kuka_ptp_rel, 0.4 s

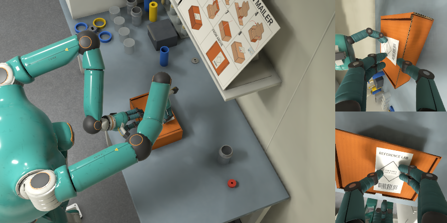R joints 105 25 -82 59 97 -85 130, 561 1 95, 0 0 -100, 26 -96 0, 33, tips 0 -26 144, 12 23 145, -12 25 145. L joints 118 26 -107 122 -137 93 -44, 469 0 117, 84 7 -53, -53 -4 -85, 23, tips 0 21 145, 12 -20 146, -12 -20 147. Torso joints 467. Base. Camera 117 -855 1662, 26 46 -85, 90 -43 4

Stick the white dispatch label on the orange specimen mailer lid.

R: PTP_REL {A1 1.47, A2 3.84, A3 1.62, A4 8.70, A5 0.66, A6 -1.91, A7 5.43}
R: GRIP(38.6)
L: PTP_REL {A1 3.01, A2 14.43, A3 -1.44, A4 14.12, A5 -0.43, A6 -1.31, A7 -0.84}
L: GRIP(23.7)
